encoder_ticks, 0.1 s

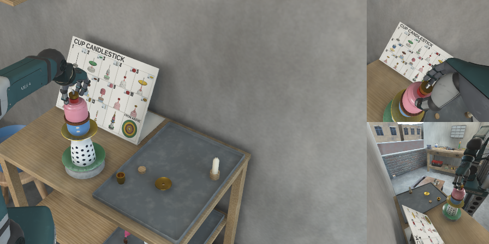R joints -71 -5 110 36 21, 196 466 311, -18 13 -97, 59 81 0, 44, tips 14 17 124, 24 77 125, 7 77 125. Torso joints 501. Base. Camera 422 -650 1121, 8 76 -64, 100 -9 3
1245,1990,3300,2461,2288,44,14,17,124,24,77,125,7,77,125,501,0,0,2048

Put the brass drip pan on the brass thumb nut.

1250,1980,3270,2501,2288,44,14,18,124,24,76,125,7,78,125,501,0,0,2048
